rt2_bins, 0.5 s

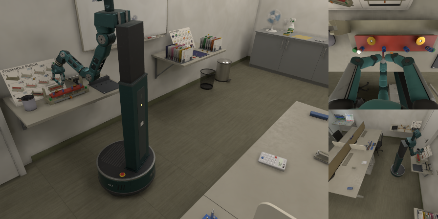R 528 59 140, 1 0 -100, -78 -63 -1, 10, tips 0 -13 152, 12 7 152, -12 7 151. Base. Camera -908 1329 950, 32 -79 -52, -92 -39 2

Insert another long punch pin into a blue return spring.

0 128 126 120 125 122 128 255 128 129 128 128 128 128 128 128 128 128 128 128
